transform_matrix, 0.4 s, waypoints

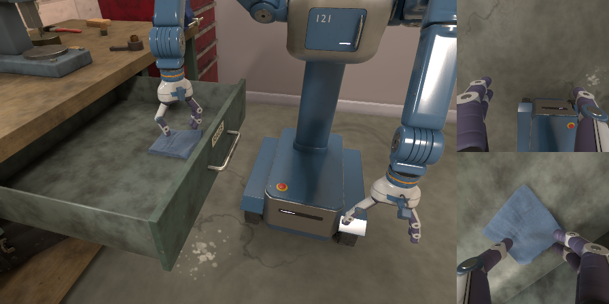R 500 -378 681, 0 0 -100, -78 63 0, 64, tips 0 -41 145, 12 40 146, -12 39 146. L 590 175 539, 5 -1 -100, 1 -100 1, 126, tips 0 75 145, 12 -74 147, -12 -74 147. Camera 1103 -30 1085, -76 -26 -59, -30 95 -3
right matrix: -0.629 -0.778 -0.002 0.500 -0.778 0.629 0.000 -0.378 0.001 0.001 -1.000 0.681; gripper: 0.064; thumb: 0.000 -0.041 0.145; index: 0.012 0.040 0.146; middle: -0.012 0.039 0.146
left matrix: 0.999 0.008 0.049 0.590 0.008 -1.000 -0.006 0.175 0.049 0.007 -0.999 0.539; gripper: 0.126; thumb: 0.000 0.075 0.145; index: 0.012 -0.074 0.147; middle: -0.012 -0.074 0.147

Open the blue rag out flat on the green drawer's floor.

right matrix: -0.889 -0.458 0.003 0.486 -0.458 0.889 -0.001 -0.361 -0.002 -0.002 -1.000 0.690; gripper: 0.070; thumb: 0.000 -0.044 0.145; index: 0.012 0.043 0.146; middle: -0.012 0.043 0.146
left matrix: 0.999 0.009 0.050 0.590 0.009 -1.000 -0.005 0.175 0.050 0.005 -0.999 0.539
